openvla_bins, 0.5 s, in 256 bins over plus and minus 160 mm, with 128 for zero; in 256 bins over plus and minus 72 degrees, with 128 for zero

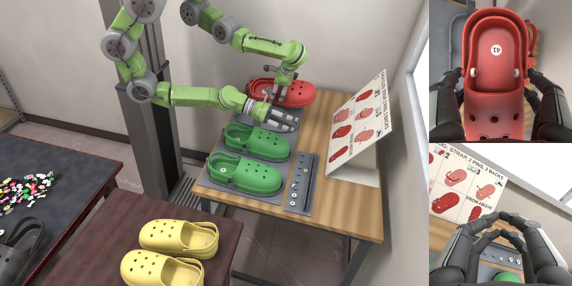R 277 -68 1104, 91 38 -16, -26 22 -94, 0, tips 18 -9 146, 18 4 146, -18 5 146, -18 -7 146. L 278 -238 1365, -4 33 94, 28 -90 33, 110, tips 18 54 151, 18 -72 146, -18 -63 144, -18 44 148. Base. Camera 898, -3 -75 -66

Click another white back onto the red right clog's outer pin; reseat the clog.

129 128 127 128 128 128 0 128 128 128 128 128 128 128 128 128 128 128 128 86 154 143 102 111 140 192 128 128 128 128 128 128 128 128 128 128 128 128 128 128 128
